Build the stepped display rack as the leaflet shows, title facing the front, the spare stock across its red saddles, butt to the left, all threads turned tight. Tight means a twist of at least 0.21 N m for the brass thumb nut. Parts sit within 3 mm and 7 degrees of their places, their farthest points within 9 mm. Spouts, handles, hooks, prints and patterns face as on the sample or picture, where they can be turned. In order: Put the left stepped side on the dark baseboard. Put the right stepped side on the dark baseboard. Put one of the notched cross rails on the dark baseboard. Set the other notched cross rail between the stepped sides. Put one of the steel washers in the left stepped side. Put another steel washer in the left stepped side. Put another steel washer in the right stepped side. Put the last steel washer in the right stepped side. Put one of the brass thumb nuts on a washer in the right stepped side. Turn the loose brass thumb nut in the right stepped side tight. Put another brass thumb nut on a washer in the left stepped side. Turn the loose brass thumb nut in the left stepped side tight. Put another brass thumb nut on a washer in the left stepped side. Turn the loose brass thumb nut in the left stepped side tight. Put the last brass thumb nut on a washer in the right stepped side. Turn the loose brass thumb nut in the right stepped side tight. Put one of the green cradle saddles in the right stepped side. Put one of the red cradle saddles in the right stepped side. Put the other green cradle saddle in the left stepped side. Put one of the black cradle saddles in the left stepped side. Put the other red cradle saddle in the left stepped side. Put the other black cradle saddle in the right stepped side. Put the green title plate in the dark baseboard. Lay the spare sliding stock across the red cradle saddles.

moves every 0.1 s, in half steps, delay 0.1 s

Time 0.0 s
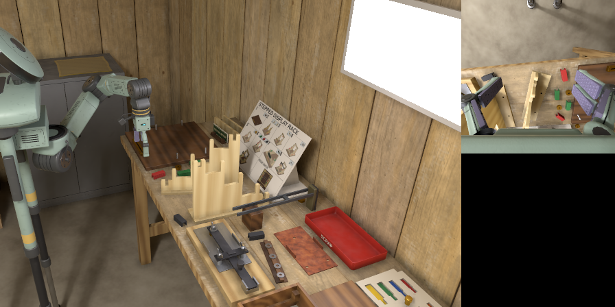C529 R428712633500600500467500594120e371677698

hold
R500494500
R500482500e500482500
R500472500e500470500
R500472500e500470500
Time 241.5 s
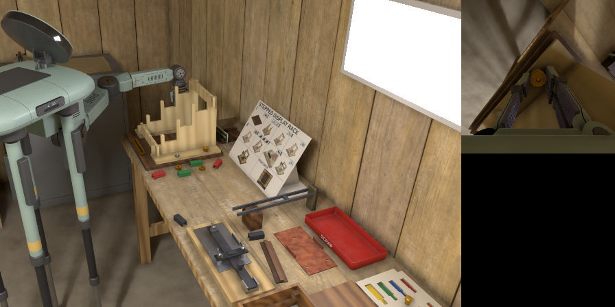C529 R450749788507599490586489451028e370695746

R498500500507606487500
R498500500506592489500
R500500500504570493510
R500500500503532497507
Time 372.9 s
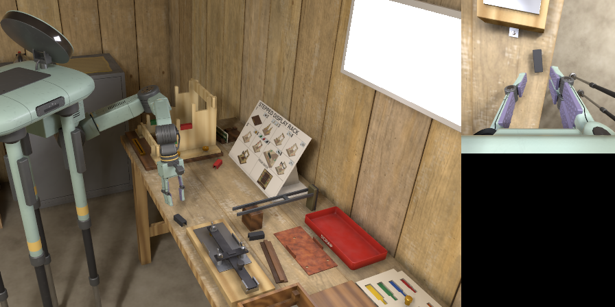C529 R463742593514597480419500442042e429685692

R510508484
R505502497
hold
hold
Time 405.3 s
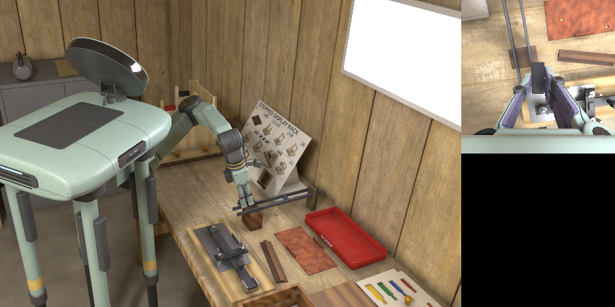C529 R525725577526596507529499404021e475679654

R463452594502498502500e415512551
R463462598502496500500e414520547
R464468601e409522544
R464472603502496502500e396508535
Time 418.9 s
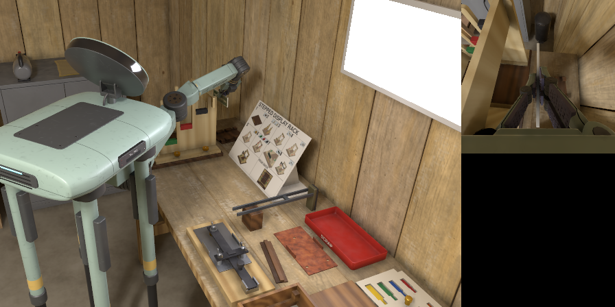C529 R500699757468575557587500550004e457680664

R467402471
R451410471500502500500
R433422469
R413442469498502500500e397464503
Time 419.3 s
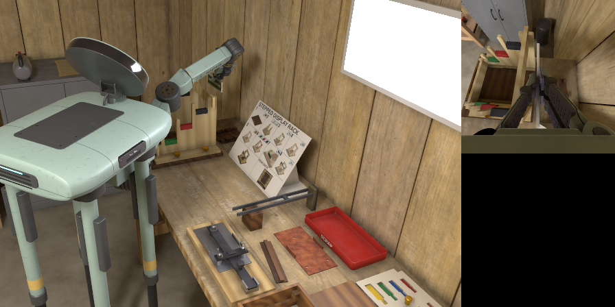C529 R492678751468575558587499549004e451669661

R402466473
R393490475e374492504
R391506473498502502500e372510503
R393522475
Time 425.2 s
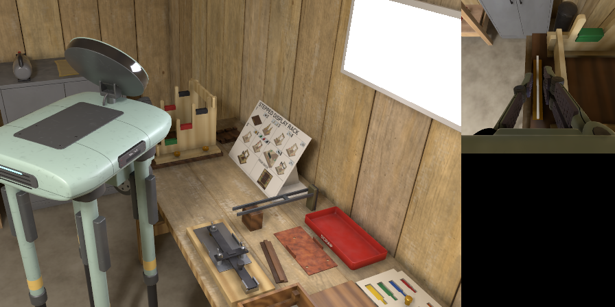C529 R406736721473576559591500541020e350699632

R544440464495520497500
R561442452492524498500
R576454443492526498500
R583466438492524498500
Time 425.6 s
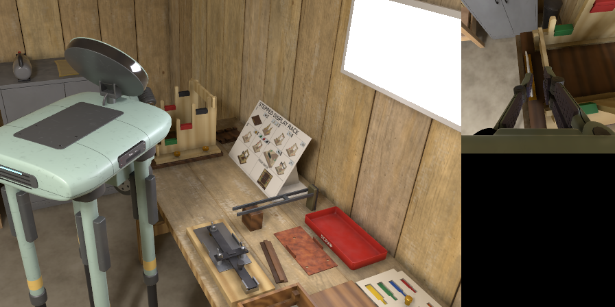C529 R417724712484579559597500526020e350694631

R586474434492524498500
R590478433492524498500
R588482435492524498540
R590484433492524500540
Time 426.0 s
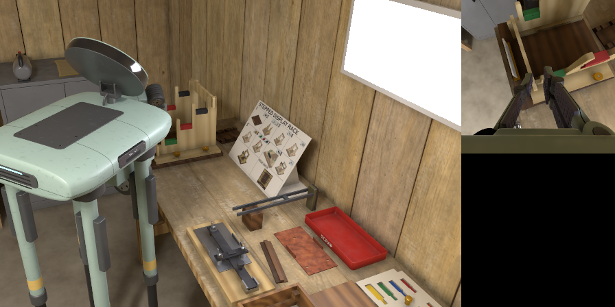C529 R436718698495582557600500508020e354689635

R590486435492522500540
R591488436492522498539
R591490438492524498500
R593490438492524500500
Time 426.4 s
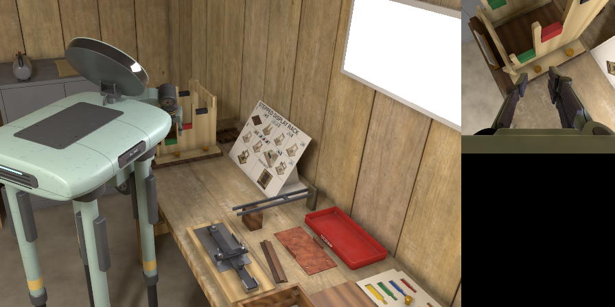C529 R455715684505585553600500491043e363683643

R595490438491526502500
R595494440491526502500
R596496441492526500500
R594500442492524500500e581480540
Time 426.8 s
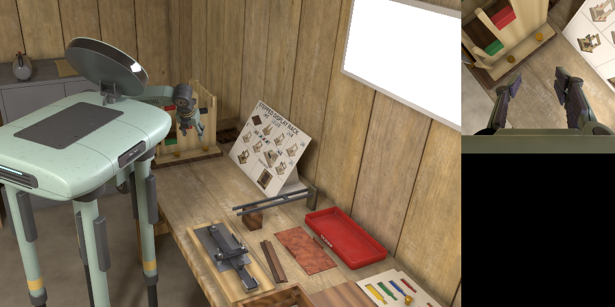C529 R476713671512588546596501473062e378676652

R592502442492524500500e593504551
R593506440493524503500e603516555
R593508440493524503500e602504538
R593510436493524503500e601490524
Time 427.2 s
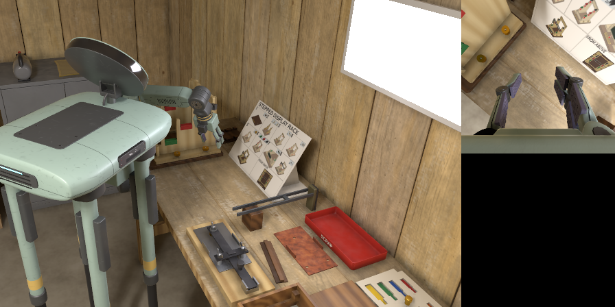C529 R496714658518590539590501456062e398675663

R591510436493524503500e607506525
R589512437493522503500e611524526
R591514436493522503500e610518513
R590514435495524503500e602504499
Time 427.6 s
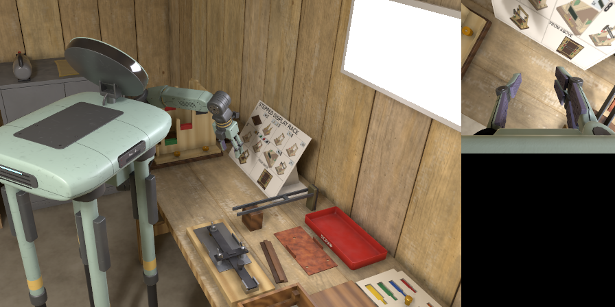C529 R516717644522593530581500441062e422676668

R588514435495524503500
R590516435495522503500
R587516437495522503500
R588514435496522501500
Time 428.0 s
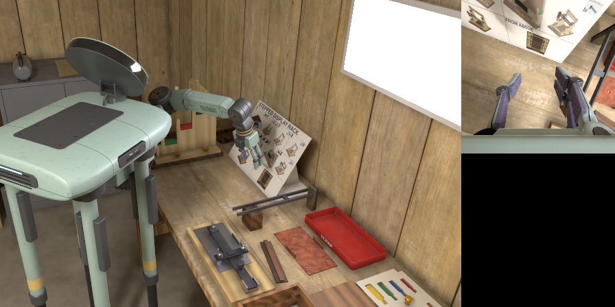C529 R536720630523595523570501428062e445676666

R588514435496522501500
R587516437495522503500e593518465
R590520435495522505500
R582520440497522503500
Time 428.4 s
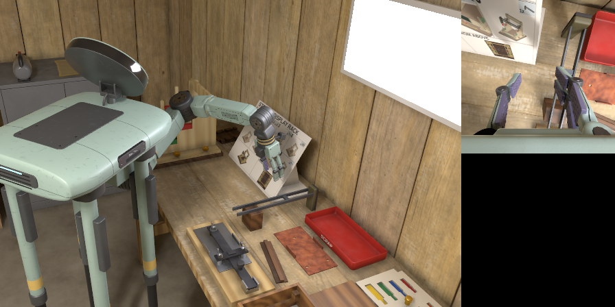C529 R555723616523596516557500418062e466678659

R575520445497522503500
R556516459498516502500
R536512475498510500500
R518506492
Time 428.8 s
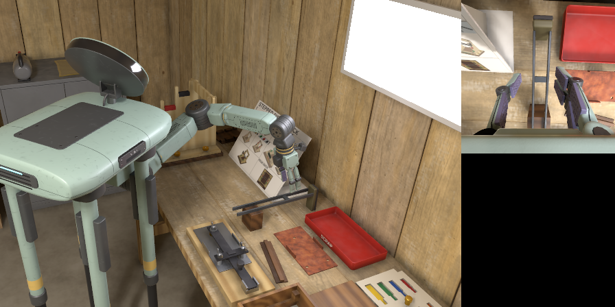C529 R569727605521597511545500411062e482681650

hold
R500500502
hold
hold
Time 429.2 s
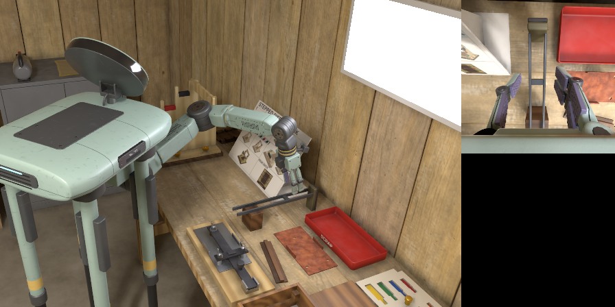C529 R570728605522597511544500410062e483682649

hold
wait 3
R500512502
R500526502500502500488
R500548502
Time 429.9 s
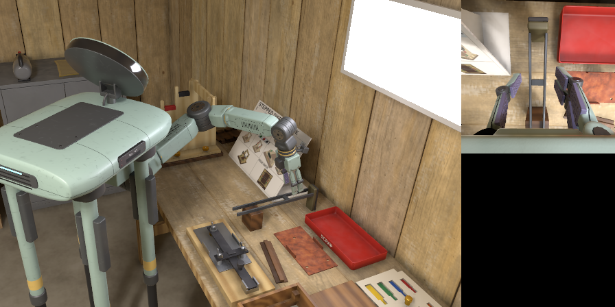C529 R570730605522597511544500410062e483683649

R500560502
R500554502
R500542500
R500528500
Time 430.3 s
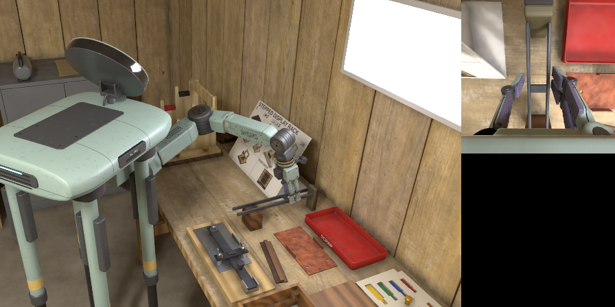C529 R570741605522597511544500410050e483687651

R500518498
R500510500
hold
hold
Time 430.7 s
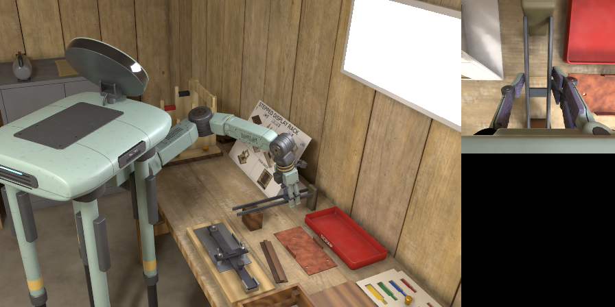C529 R570744605522597510544500410050e484689652

R500500500500500500480
hold
hold
hold
hold
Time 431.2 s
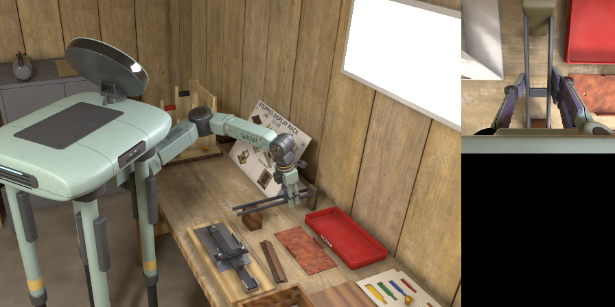C529 R570744605522597510544500410041e484690652

hold
hold
hold
R500484500
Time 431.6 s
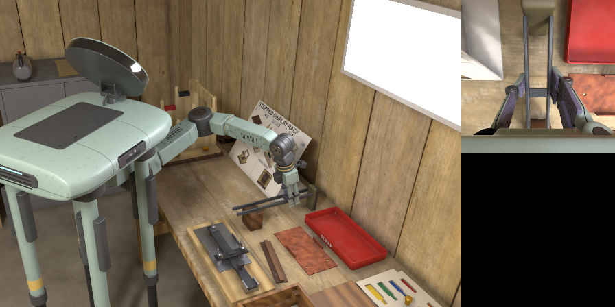C529 R570744605522597510544500410041e484690652

R500470500
R500458500
R498454498
R497446497
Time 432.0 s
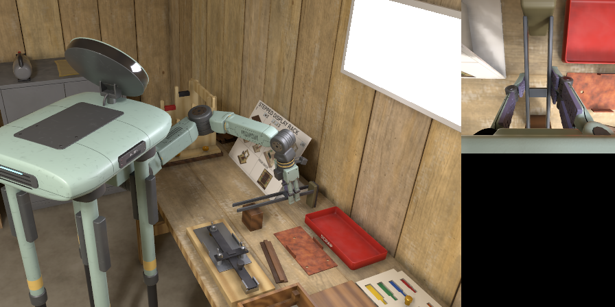C529 R570740605521597510544500410041e483687651

R488438497
R477422495
R465408491500498500500e482460496
R452402488500494500500e476456497
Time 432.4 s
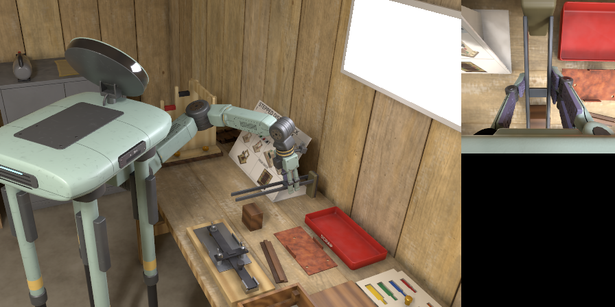C529 R568727605522597510544500410041e481681650

R440410491502492500500
R429416499502490498500
R421422506500488498500
R417432517500484500500
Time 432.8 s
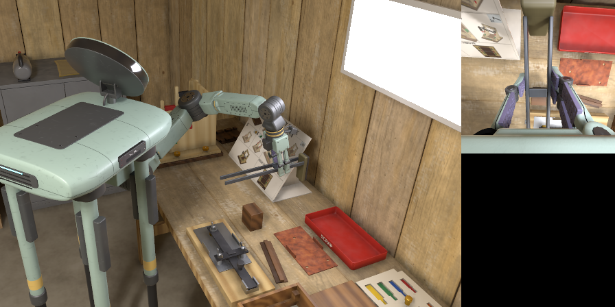C529 R555707603521597512549500413041e474671650

R412436530500480502500
R411446542500476500500e429478524
R413454551500474500500
R415464562500474500500
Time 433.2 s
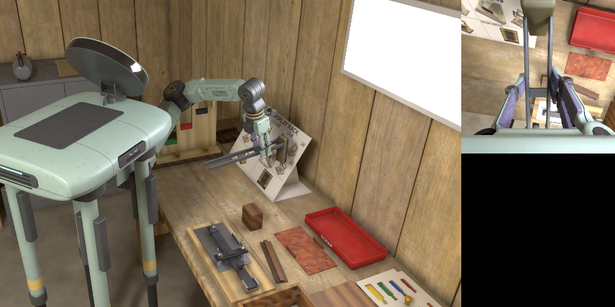C529 R537694608520597514561499420041e460664655

R418472566502474500500
R419478573502472502500
R420480577500474502500e419512524
R422484579500476500500e419520524
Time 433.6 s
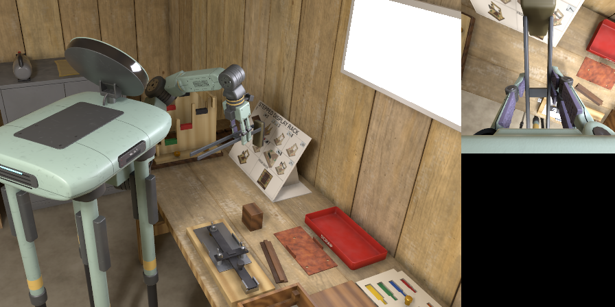C529 R519687622516597518575500434041e441663660

R423486582502478500500e418520519
R423488582502478500500e416516511
R423490582500478500500e401502495
R422492579500480500500e400502489
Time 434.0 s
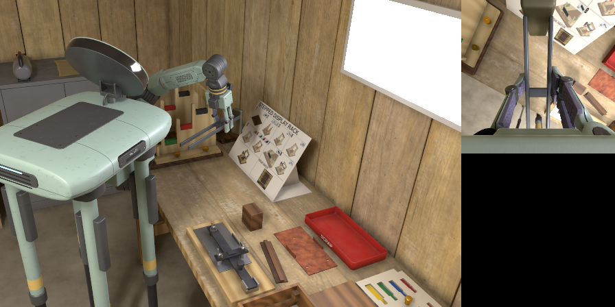C529 R502684639513597520585499447041e424667664

R420492579502480500500e400500481
R418496577502482500500e403500475
R419496575502482500500e411506475
R419496571502482500500e415500466
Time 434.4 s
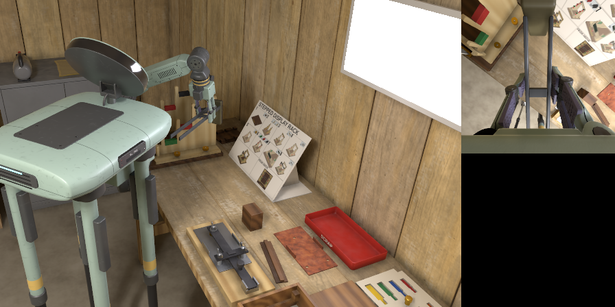C529 R485683656510597521592499460041e402668660

R417498572502482500500e422504465
R417498572502482500500e428502462
R419498573502482500500e435500460
R421498573502484500500e449506469
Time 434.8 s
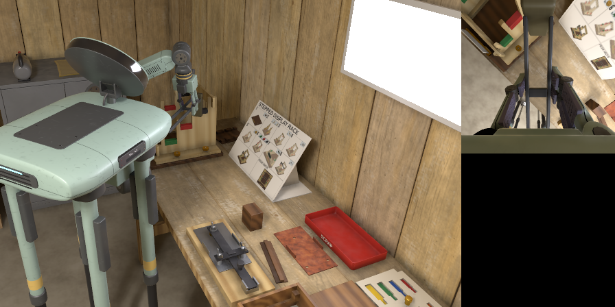C529 R467683672507597523596499473041e384669653

R422500577502482500500
R426504580502482500500e467502474
R429504581502482500500e472488469
R431502581502482500500e482494480
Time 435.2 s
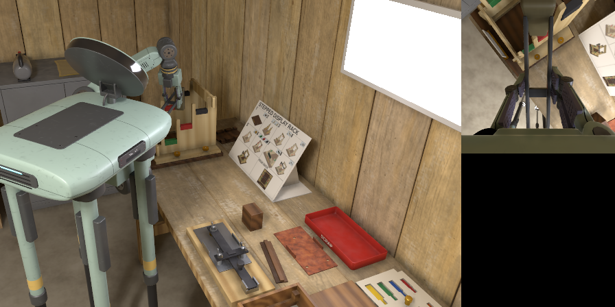C529 R450684688504597523599499485041e375671647

R434502588502482500500
R440506589502480500500
R444506590502478500500
R447508593504476501500
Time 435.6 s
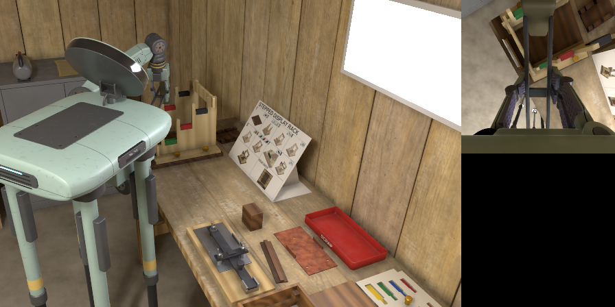C529 R435685707501597523600499499041e373671645

R451514596504474501500
R461520598502472500500
R470526600502472500500
R489534598503474503500
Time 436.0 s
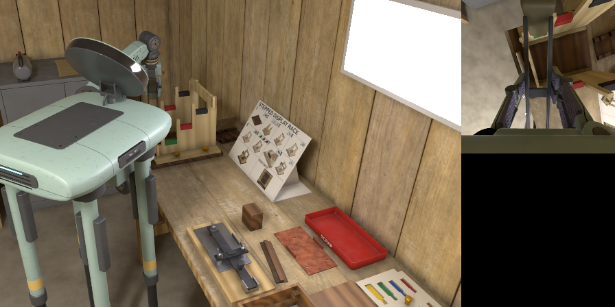C529 R424688728496597522598499519041e378672650

R509542594503474503500
R539548584504478501500
R563552569504484501500
R576550555504490501500
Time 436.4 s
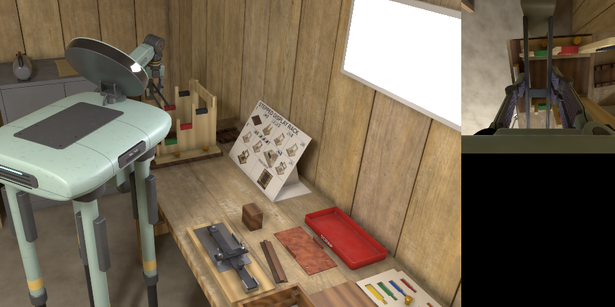C529 R424698747492597521593500537041e393675661

R579546543504494501500
R563532530
R543518517502500500500
R525506507
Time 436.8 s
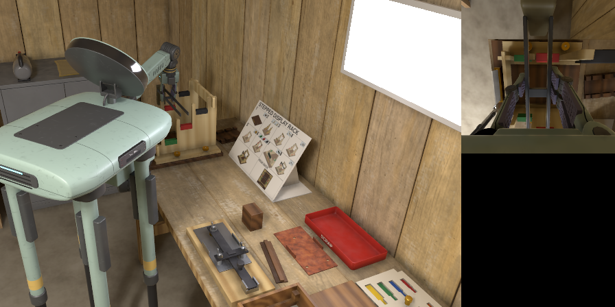C529 R438708757490597521591500542041e408680668

hold
hold
hold
hold
